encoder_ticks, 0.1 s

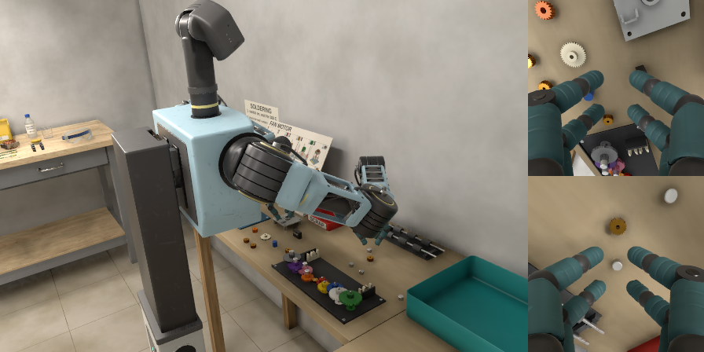R joints 57 8 -70 69 -125 91 90, 503 -18 60, -1 -1 -100, -81 59 1, 20, tips 19 -19 131, 19 18 131, -19 18 131, -19 -18 131. L joints 91 66 -118 130 -108 69 53, 343 228 91, 0 0 -100, 97 -25 0, 22, tips 19 19 131, 19 -19 131, -19 -19 131, -19 20 131. Torso joints 798. Base. Camera -250 -930 727, 39 85 -36, 89 -45 -8
2699,2144,1254,2828,626,3082,3075,20,19,-19,131,19,18,131,-19,18,131,-19,-18,131,3088,2800,707,3528,824,2837,2646,22,19,19,131,19,-19,131,-19,-19,131,-19,20,131,798,0,0,2048

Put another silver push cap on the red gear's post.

2721,2039,1240,2658,614,3022,3020,20,19,-18,131,19,18,131,-19,18,130,-19,-18,131,3088,2798,707,3530,823,2838,2649,21,19,18,131,19,-19,131,-19,-19,131,-19,19,131,798,0,0,2048
